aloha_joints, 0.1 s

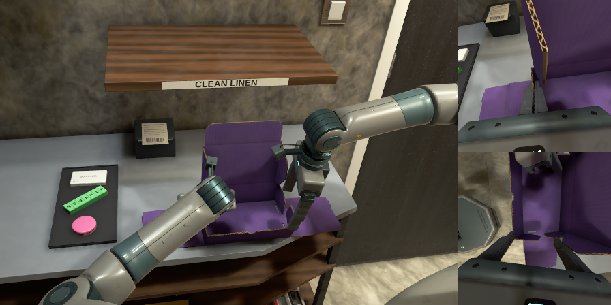R joints 98 32 -101 114 -98 78 -164, 577 -110 86, 20 3 -98, 90 -39 17, 106. L joints 61 29 -70 107 32 -78 58, 714 76 20, 64 -15 -75, -24 -97 0, 2. Torso joints 666. Base. Camera -70 409 827, 72 -37 -59, -42 -91 6
[1.059, 0.509, -1.227, 1.866, 0.561, -1.364, 1.005, 0.02, 1.709, 0.562, -1.764, 1.995, -1.706, 1.359, -2.862, 0.83, 0.666, 0.000, 0.000, 0.000]

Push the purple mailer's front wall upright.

[1.062, 0.502, -1.232, 1.842, 0.602, -1.364, 0.983, 0.00, 1.686, 0.548, -1.820, 2.010, -1.850, 1.313, -2.828, 0.82, 0.663, 0.000, 0.000, 0.000]
